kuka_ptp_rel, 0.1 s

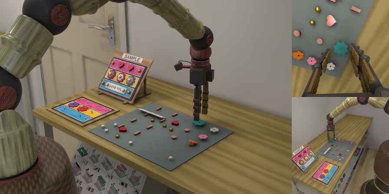R joints -25 47 21 60 1 51 65, 706 314 54, 0 1 -100, 66 76 0, 51. Torso joints 253. Base. Camera 83 -966 716, 29 87 -39, 95 -32 -3

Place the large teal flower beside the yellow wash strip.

PTP_REL {A1 0.05, A2 0.14, A3 0.08, A4 -0.04, A5 0.01, A6 -0.19, A7 -0.06}
